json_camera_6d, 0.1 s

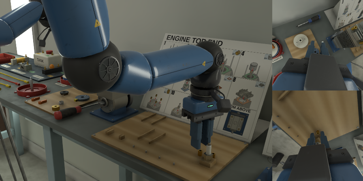R 167 132 788, 1 95 31, 88 -15 45, 22. L -198 -149 1167, 65 66 38, 23 31 -92, 24. Base. Camera 415, 0 -95 -31
{"right": {"position": [0.167, 0.132, 0.788], "rotation": [-0.475, -0.274, 0.836, 0.880, -0.154, 0.449], "gripper": 0.022}, "left": {"position": [-0.198, -0.149, 1.167], "rotation": [0.723, -0.689, -0.053, 0.226, 0.308, -0.924], "gripper": 0.024}, "base": [0.000, 0.000, 0.000]}

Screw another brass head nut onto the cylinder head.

{"right": {"position": [0.167, 0.146, 0.793], "rotation": [-0.468, -0.277, 0.839, 0.884, -0.150, 0.443], "gripper": 0.022}, "left": {"position": [-0.198, -0.149, 1.167], "rotation": [0.723, -0.689, -0.053, 0.226, 0.308, -0.924], "gripper": 0.024}, "base": [0.000, 0.000, 0.000]}
